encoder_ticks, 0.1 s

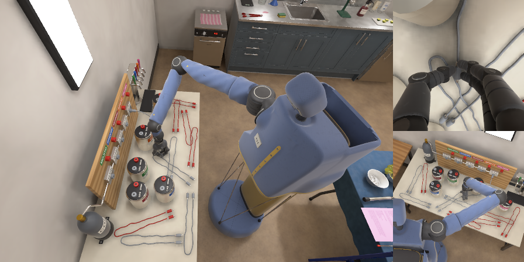R joints 81 59 -120 104 -54 -13 -61, 618 -439 27, 0 0 -100, -97 -22 0, 5, tips 0 -17 175, 15 6 176, -15 15 177. Torso joints 817. Base. Camera 657 349 1460, -21 -53 -82, -95 29 6
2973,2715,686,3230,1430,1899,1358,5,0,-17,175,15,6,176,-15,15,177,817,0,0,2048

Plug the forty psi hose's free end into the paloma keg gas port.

2991,2718,678,3241,1419,1906,1368,0,0,-10,173,15,2,175,-15,8,175,817,0,0,2048
